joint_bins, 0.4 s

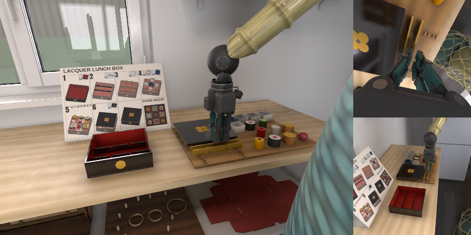R joints 139 12 45 118 -50 -50 152, 578 40 70, 0 -1 -100, -99 -15 0, 11. Torso joints 526. Base. Camera 29 233 356, 93 -10 -36, -11 -99 -3

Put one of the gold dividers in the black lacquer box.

123 124 125 129 122 135 132 25 127 128 128 128
